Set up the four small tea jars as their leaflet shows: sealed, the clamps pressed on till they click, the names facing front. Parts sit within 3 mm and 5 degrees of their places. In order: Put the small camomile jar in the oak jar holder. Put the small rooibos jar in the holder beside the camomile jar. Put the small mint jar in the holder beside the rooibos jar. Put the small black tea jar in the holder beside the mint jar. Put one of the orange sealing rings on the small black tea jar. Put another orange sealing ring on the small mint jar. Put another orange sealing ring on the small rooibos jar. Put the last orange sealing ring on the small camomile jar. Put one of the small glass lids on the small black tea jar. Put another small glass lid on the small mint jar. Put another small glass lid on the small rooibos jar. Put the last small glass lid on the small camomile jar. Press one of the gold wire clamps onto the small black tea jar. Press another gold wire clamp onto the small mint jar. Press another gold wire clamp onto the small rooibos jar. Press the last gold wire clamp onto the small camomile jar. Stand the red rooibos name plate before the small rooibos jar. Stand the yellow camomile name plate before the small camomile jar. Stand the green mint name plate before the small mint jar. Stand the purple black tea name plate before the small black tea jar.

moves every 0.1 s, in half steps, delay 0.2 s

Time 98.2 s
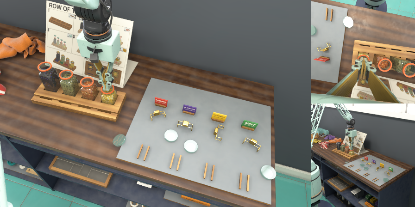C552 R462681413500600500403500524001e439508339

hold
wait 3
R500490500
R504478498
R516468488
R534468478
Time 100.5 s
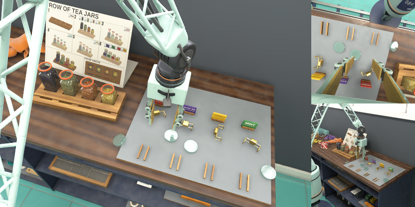C552 R522690373498600501403498524076e474511323

R508524493
R500516500
hold
hold
hold
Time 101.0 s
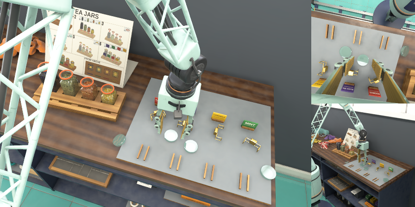C552 R527695370499600500403499524076e478513325

R499504502
R501512503
R502520501
R500524500
R500522500
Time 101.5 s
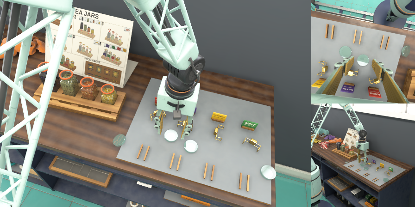C552 R527696370500600500403500524076e479514326

R500516500
R500508500
hold
hold
R500500500500500500472
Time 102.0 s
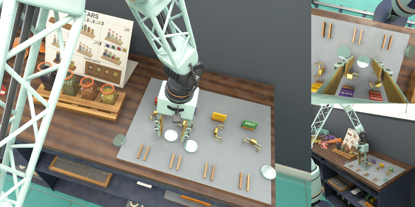C552 R527701370500600500403500524076e481516328

hold
hold
hold
hold
hold
hold
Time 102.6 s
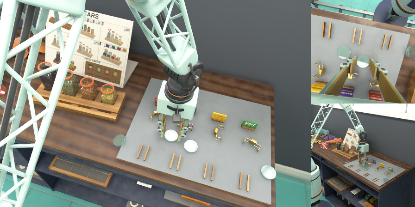C552 R527701370500600500403500524052e481516328

R500500500500500500495
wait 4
R500488500
R496478500
R476466505
R454462512
R425458519
R408462523
